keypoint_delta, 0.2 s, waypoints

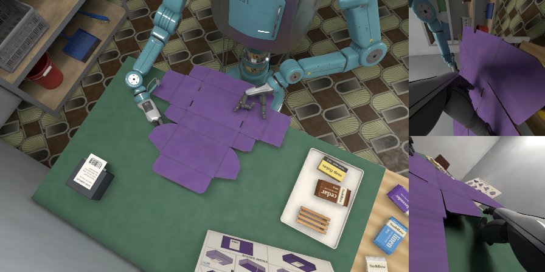R -258 1009 361, 20 88 -42, 38 -47 -80, 0, tips 26 83 87, 26 138 103, 5 40 64. L 102 982 410, -23 66 -72, 96 2 -29, 73, tips 13 13 123, 12 -106 123, 6 -44 75. Base. Camera 1847, -8 95 31, 100 8 0

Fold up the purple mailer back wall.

R500500499499499500499499500t500500500i500498501m500500501 L498515499501501502509504498t503499501i504501501m500500500 B500500500
